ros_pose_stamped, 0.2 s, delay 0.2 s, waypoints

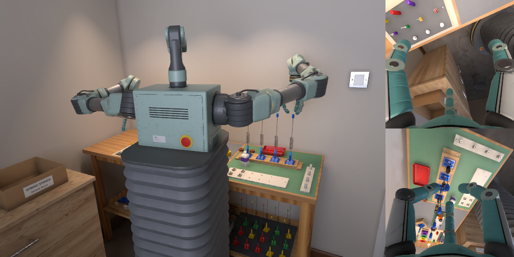R 581 -385 1111, 0 0 -100, -94 34 0, 40, tips 0 -30 146, 23 13 146, -24 13 146. L 374 439 1038, 0 0 -100, 0 -100 0, 142, tips 0 82 147, 71 -41 147, -71 -41 147. Base. Camera -825 -401 1446, 88 37 -30, 37 -93 -5
right_pose: {position: {x: 0.5807, y: -0.3851, z: 1.1110}, orientation: {x: -0.575, y: 0.818, z: -0.001, w: 0.001}}
right_gripper: {position: 0.0397}
right_thumb: {thumb_x: 0.0000, thumb_y: -0.0297, thumb_z: 0.1460}
right_index: {index_x: 0.0233, index_y: 0.0134, index_z: 0.1463}
right_middle: {middle_x: -0.0236, middle_y: 0.0132, middle_z: 0.1463}
left_pose: {position: {x: 0.3742, y: 0.4392, z: 1.0384}, orientation: {x: 1.000, y: 0.000, z: -0.001, w: 0.001}}
left_gripper: {position: 0.1421}
left_thumb: {thumb_x: 0.0000, thumb_y: 0.0820, thumb_z: 0.1466}
left_index: {index_x: 0.0711, index_y: -0.0411, index_z: 0.1465}
left_middle: {middle_x: -0.0711, middle_y: -0.0410, middle_z: 0.1465}
base: {forward: 0.0000, left: 0.0000, turn_left: 0.000}

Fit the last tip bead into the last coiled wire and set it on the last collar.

right_pose: {position: {x: 0.4982, y: -0.3790, z: 1.1356}, orientation: {x: -0.575, y: 0.818, z: -0.002, w: 0.003}}
right_gripper: {position: 0.0592}
right_thumb: {thumb_x: 0.0000, thumb_y: -0.0387, thumb_z: 0.1464}
right_index: {index_x: 0.0324, index_y: 0.0187, index_z: 0.1468}
right_middle: {middle_x: -0.0329, middle_y: 0.0187, middle_z: 0.1468}
left_pose: {position: {x: 0.3740, y: 0.4390, z: 1.0385}, orientation: {x: 1.000, y: 0.000, z: -0.001, w: 0.001}}
base: {forward: 0.0000, left: 0.0002, turn_left: -0.001}
